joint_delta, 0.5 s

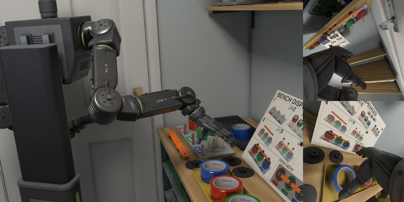R joints -51 9 56 116 7 -68 66, 44 -605 120, -1 -8 -100, -17 -98 8, 81, tips 13 -25 95, 17 103 98, 3 104 97, -11 104 93, -25 100 75. L joints -21 10 -36 91 137 -60 57, 250 -72 204, 28 -39 88, -1 91 41, 81, tips 13 10 103, 18 -89 104, 3 -90 105, -11 -90 102, -24 -88 86. Torso joints 920. Base. Camera -1088 -735 607, 92 29 -27, 28 -96 -7

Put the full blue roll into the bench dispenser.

R507462500469466531520500t500500500i501502497m500499500l500500500 L500500500501500501500500t500500500 B500500500
